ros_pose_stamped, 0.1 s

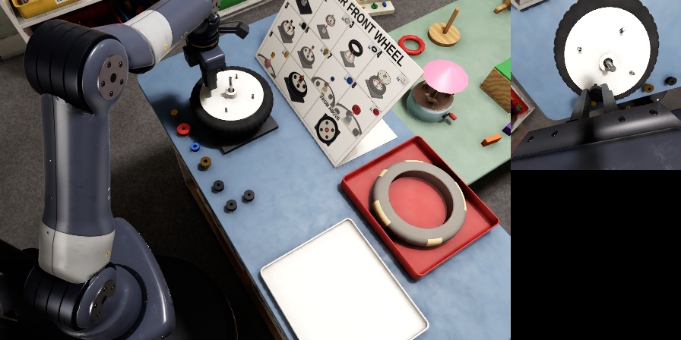R 478 333 124, -1 0 -100, -4 -100 0, 24. Base. Camera 249 -266 843, 24 41 -88, 86 -51 0
pose: {position: {x: 0.4783, y: 0.3327, z: 0.1237}, orientation: {x: 1.000, y: -0.018, z: -0.005, w: 0.002}}
gripper: {position: 0.0237}
base: {forward: 0.0000, left: 0.0000, turn_left: 0.000}

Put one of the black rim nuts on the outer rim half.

pose: {position: {x: 0.4781, y: 0.3332, z: 0.1188}, orientation: {x: 1.000, y: -0.018, z: -0.005, w: 0.002}}
gripper: {position: 0.0012}
base: {forward: 0.0000, left: 0.0001, turn_left: 0.000}
